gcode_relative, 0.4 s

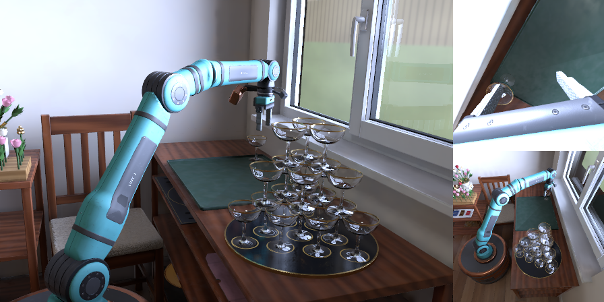R 412 813 951, 0 0 -100, -12 -99 0, 110. Base. Camera 743 -934 1295, -26 93 -25, 96 28 3

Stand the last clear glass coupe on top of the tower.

G91 G1 X-32.2 Y77.2 Z-32.0 A0.1 B-0.4 C7.6 S110.0
